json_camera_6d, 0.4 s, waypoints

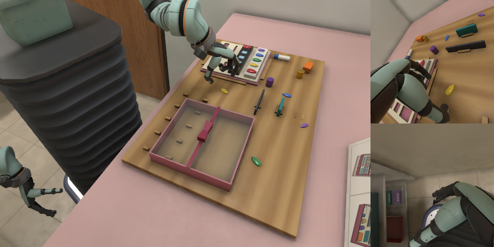R -410 250 738, 89 33 31, -42 85 33, 81, tips 13 -10 103, 18 89 104, 3 90 105. L 105 -127 654, 6 73 68, -92 30 -25, 38, tips 13 -5 98, 12 -73 98, 5 -37 62. Base. Camera 1255, -2 -67 -74
{"right": {"position": [-0.410, 0.250, 0.738], "rotation": [0.155, 0.422, -0.893, -0.422, 0.846, 0.326], "gripper": 0.081, "thumb": [0.013, -0.010, 0.103], "index": [0.018, 0.089, 0.104], "middle": [0.003, 0.090, 0.105]}, "left": {"position": [0.105, -0.127, 0.654], "rotation": [0.387, 0.607, -0.694, -0.920, 0.303, -0.248], "gripper": 0.038, "thumb": [0.013, -0.005, 0.098], "index": [0.012, -0.073, 0.098], "middle": [0.005, -0.037, 0.062]}, "base": [0.000, 0.000, 0.000]}

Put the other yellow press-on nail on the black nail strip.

{"right": {"position": [-0.410, 0.250, 0.737], "rotation": [0.165, 0.417, -0.894, -0.415, 0.852, 0.320], "gripper": 0.081, "thumb": [0.013, -0.010, 0.103], "index": [0.018, 0.089, 0.104], "middle": [0.003, 0.090, 0.105]}, "left": {"position": [0.107, -0.123, 0.653], "rotation": [-0.109, 0.652, -0.750, -0.994, -0.069, 0.084], "gripper": 0.016, "thumb": [0.014, -0.022, 0.090], "index": [0.014, -0.061, 0.092], "middle": [0.005, -0.037, 0.062]}, "base": [0.000, 0.000, 0.000]}
